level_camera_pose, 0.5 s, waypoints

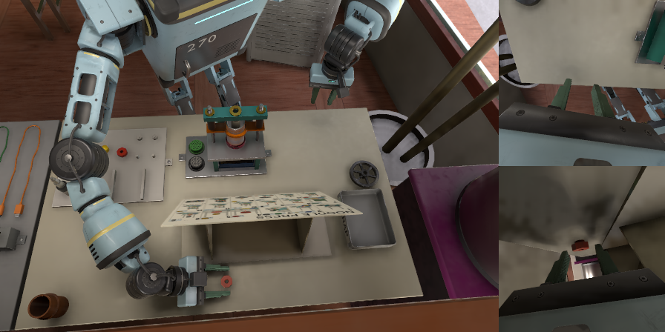R -33 847 79, 82 58 6, -7 0 100, 49. L 246 724 582, 0 100 0, -99 0 10, 39. Base. Camera 866, 3 90 44, 100 -4 0
R492712270582558506493500600049 L562681396500600500401500510039 B500500500

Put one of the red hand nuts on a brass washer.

R492714270582558506493500600009
